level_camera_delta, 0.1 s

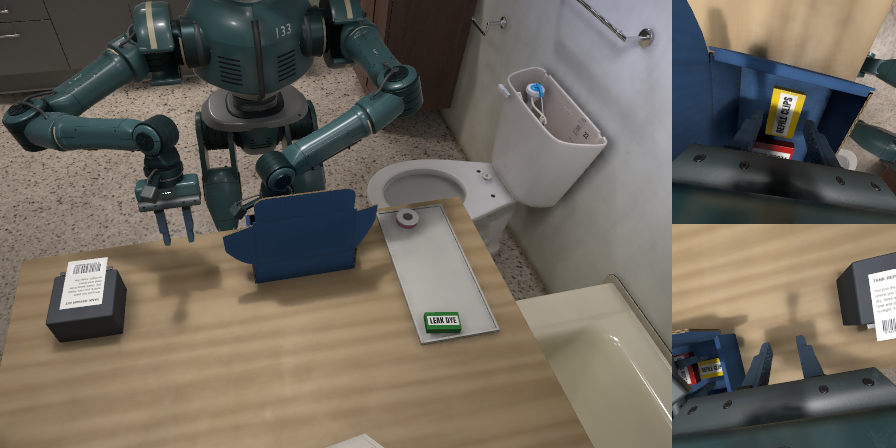R -278 780 634, 8 94 -34, -98 0 -21, 34. L -88 875 709, 1 100 0, -22 0 98, 57. Base. Camera 924, 3 75 66, 100 -4 0

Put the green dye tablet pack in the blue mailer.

R500500500 L499482499500500500536 B500500500
